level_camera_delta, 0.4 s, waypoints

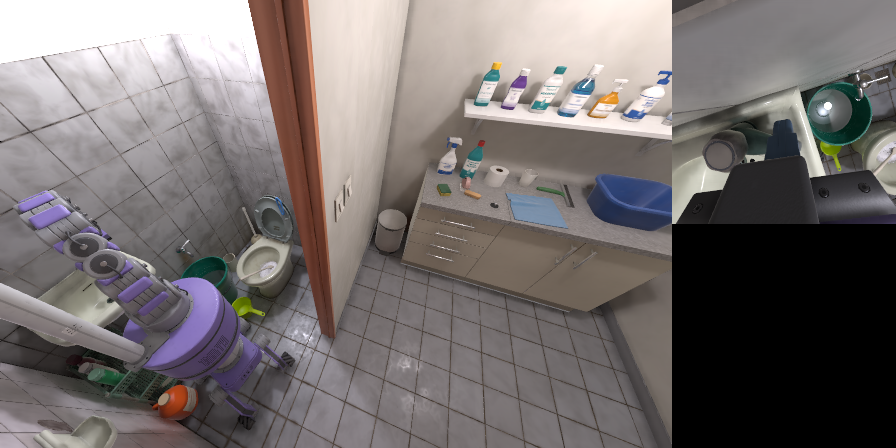R -1191 890 689, -29 94 16, 49 0 87, 0. Base. Camera 1785, -2 73 69, 100 3 0

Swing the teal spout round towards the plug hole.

R491539505498500497501 B500500500
